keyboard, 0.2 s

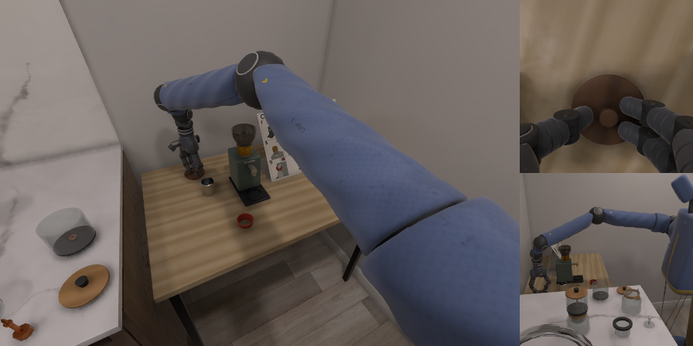R -299 599 819, 0 100 0, -67 0 74, 28, tips 0 -26 176, 15 24 178, -15 25 178. Base. Head -17 37. Camera 634, 0 61 80, 100 0 0

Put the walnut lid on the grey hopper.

> x8 thumb 0 4 0 index 0 -5 0 middle 0 -4 0
